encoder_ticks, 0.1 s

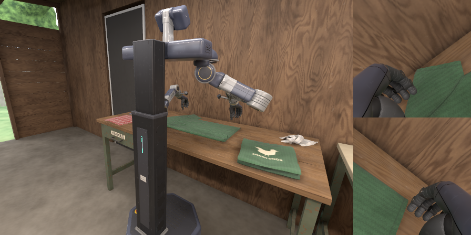R joints 66 65 -98 104 33 -58 50, 526 -244 924, 9 0 -100, 100 0 9, 45, tips 15 17 124, 21 77 125, 4 77 125, -12 77 122, -28 79 109. L joints -6 23 17 93 3 -69 -13, 587 239 924, 17 0 -98, -98 1 -17, 44, tips 15 -17 124, 21 -77 125, 4 -77 125, -12 -77 122, -28 -79 109. Torso joints 625. Base. Camera -723 -620 1243, 78 57 -26, 59 -80 2
2795,2783,930,3228,2418,1387,2615,45,15,17,124,21,77,125,4,77,125,-12,77,122,-28,79,109,1978,2315,2246,3106,2083,1260,1899,44,15,-17,124,21,-77,125,4,-77,125,-12,-77,122,-28,-79,109,625,0,0,2048

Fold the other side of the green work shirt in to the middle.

2786,2780,932,3214,2418,1393,2612,45,15,16,124,21,77,125,4,77,125,-12,77,122,-27,79,109,1979,2328,2244,3082,2078,1266,1899,44,15,-17,124,21,-77,125,4,-77,125,-12,-77,122,-28,-79,109,625,0,0,2048
